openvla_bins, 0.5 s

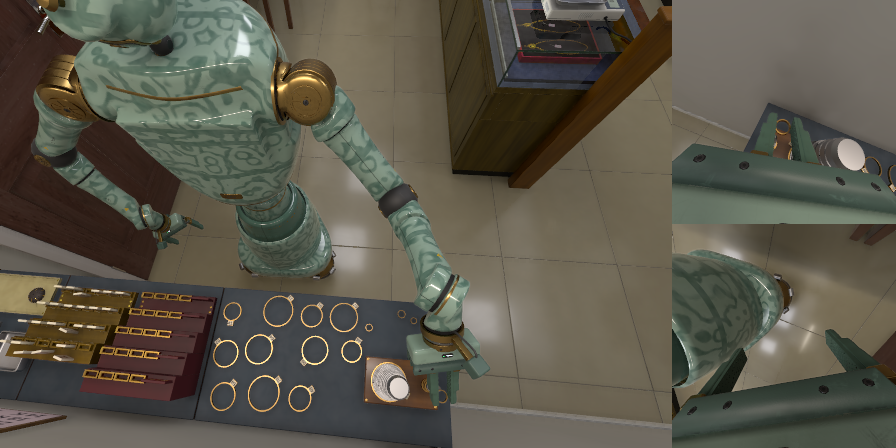R -591 40 1213, 27 31 91, -86 51 9, 110. L 192 309 547, 11 95 28, -99 12 -1, 20. Base. Camera 1650, -4 -40 -92

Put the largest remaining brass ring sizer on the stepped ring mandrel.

128 128 128 128 128 128 255 134 125 142 126 129 132 34 128 128 128
